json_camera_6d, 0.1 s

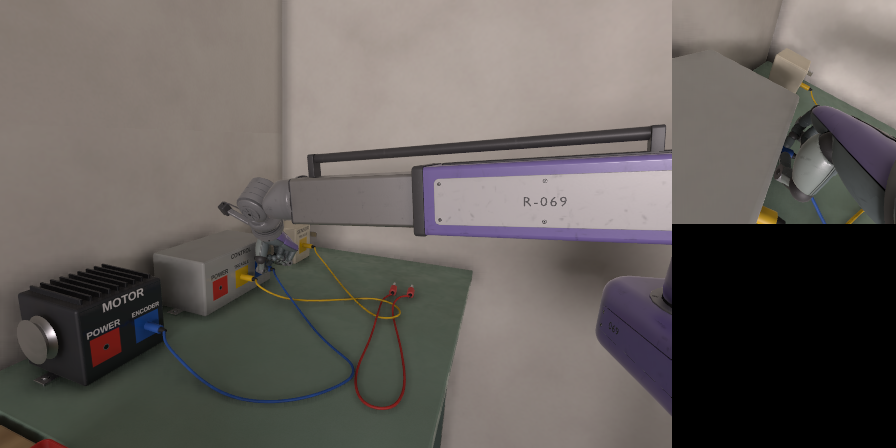R -161 111 888, -26 91 32, 42 -19 89, 0, tips 15 38 104, 19 57 103, 7 32 70, -8 29 65, -17 31 57. Base. Camera 348, 3 -97 -22
{"arm": {"position": [-0.161, 0.111, 0.888], "rotation": [-0.869, -0.361, 0.337, 0.423, -0.190, 0.886], "gripper": 0.000, "thumb": [0.015, 0.038, 0.104], "index": [0.019, 0.057, 0.103], "middle": [0.007, 0.032, 0.070], "ring": [-0.008, 0.029, 0.065], "little": [-0.017, 0.031, 0.057]}, "base": [0.000, 0.000, 0.000]}

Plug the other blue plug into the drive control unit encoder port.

{"arm": {"position": [-0.163, 0.113, 0.889], "rotation": [-0.878, -0.358, 0.318, 0.403, -0.193, 0.895], "gripper": 0.000, "thumb": [0.022, 0.064, 0.081], "index": [0.025, 0.033, 0.080], "middle": [0.007, 0.032, 0.070], "ring": [-0.008, 0.029, 0.063], "little": [-0.016, 0.031, 0.058]}, "base": [0.000, 0.000, 0.000]}
